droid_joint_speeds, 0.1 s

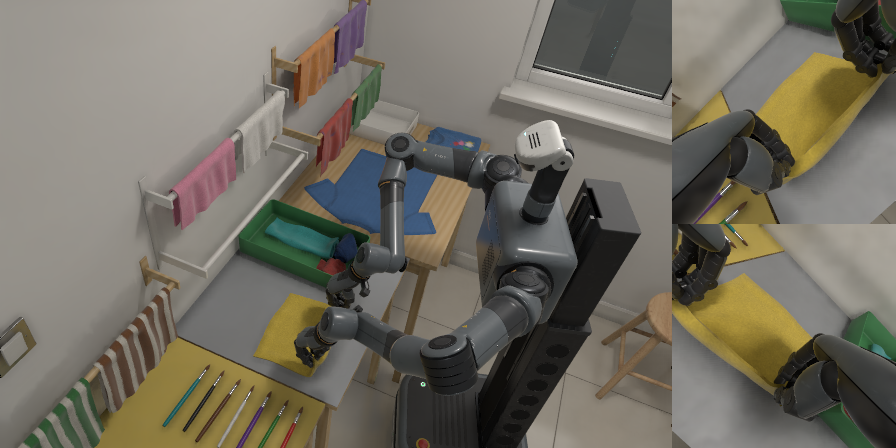R joints 81 39 -97 117 52 -75 112, 477 24 68, -23 3 -97, 96 -15 -23, 0, tips 18 44 121, 25 59 124, 6 59 124, -13 53 121. L joints 88 75 -115 119 60 -34 53, 527 200 65, -20 9 -97, -88 42 23, 0, tips 16 -49 119, 24 -54 123, 6 -57 124, -13 -51 121. Torso joints 618. Base. Camera 465 1039 1346, 4 -73 -68, -99 -12 7

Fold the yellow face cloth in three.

[0.18, 0.06, 0.01, -0.21, 0.57, 0.22, -0.35, 1.00, 0.000, 0.000, 0.000, 0.000, 0.000, 0.000, 0.000, 0.000, 0.000, 0.000, 0.000, 0.000, 0.46, -0.48, -0.19, -0.44, 1.15, -0.22, -0.60, 1.00, 0.000, 0.000, 0.000, 0.000, 0.000, 0.000, 0.000, 0.000, 0.000, 0.000, 0.000, 0.000, -0.010, 0.000, 0.000, 0.00]
